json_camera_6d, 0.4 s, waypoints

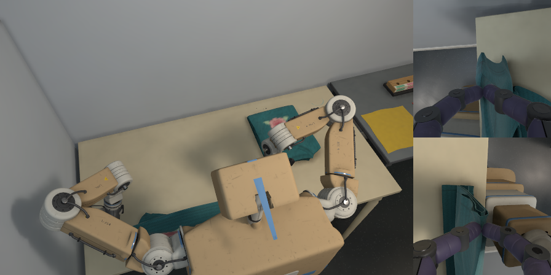R 256 204 1301, 9 75 65, 26 61 -75, 0, tips 0 -9 144, 0 7 144. L -346 345 1213, -17 79 59, -26 -61 75, 0, tips 0 9 144, 0 -6 143. Base. Camera 1409, -3 -60 -80
{"right": {"position": [0.256, 0.204, 1.301], "rotation": [0.961, -0.237, 0.141, 0.261, 0.612, -0.747], "gripper": 0.000, "thumb": [0.000, -0.009, 0.144], "index": [0.000, 0.007, 0.144]}, "left": {"position": [-0.346, 0.345, 1.213], "rotation": [-0.950, 0.024, -0.312, -0.261, -0.611, 0.747], "gripper": 0.000, "thumb": [0.000, 0.009, 0.144], "index": [0.000, -0.006, 0.143]}, "base": [0.000, 0.000, 0.000]}

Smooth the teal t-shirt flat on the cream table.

{"right": {"position": [0.263, 0.222, 1.285], "rotation": [0.962, -0.233, 0.145, 0.257, 0.577, -0.775], "gripper": 0.000, "thumb": [0.000, 0.015, 0.130], "index": [0.000, -0.026, 0.121]}, "left": {"position": [-0.339, 0.362, 1.197], "rotation": [-0.953, 0.020, -0.302, -0.257, -0.580, 0.773], "gripper": 0.000, "thumb": [0.000, -0.015, 0.130], "index": [0.000, 0.026, 0.121]}, "base": [0.000, 0.000, 0.000]}
